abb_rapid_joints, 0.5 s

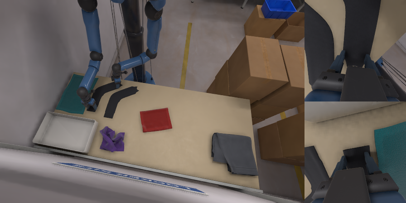R joints 2 19 71 0 -82 -2, 584 -230 20, 14 0 -99, 0 -100 0, 57. L joints -51 -3 99 2 -84 -9, 316 -86 22, 10 -18 -98, -87 -50 0, 61. Torso joints 745. Base. Camera 955 367 1186, -41 -7 -91, -18 98 0
T_ROB_R: MoveAbsJ [1.8,19.3,70.6,0.4,-81.7,-1.8], vmax, fine, tool0;
T_ROB_R: g_MoveTo 56.6;
T_ROB_L: MoveAbsJ [-50.9,-3.2,98.9,1.9,-83.8,-9.0], vmax, fine, tool0;
T_ROB_L: g_MoveTo 61.0;
Set_torso [745.4];
Set_base [0.0,0.0,0.0];

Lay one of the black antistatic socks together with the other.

T_ROB_R: MoveAbsJ [1.8,19.3,70.3,0.4,-81.4,-1.9], vmax, fine, tool0;
T_ROB_L: MoveAbsJ [-50.9,-3.1,98.3,1.9,-83.2,-9.1], vmax, fine, tool0;
Set_base [0.1,0.1,0.0];
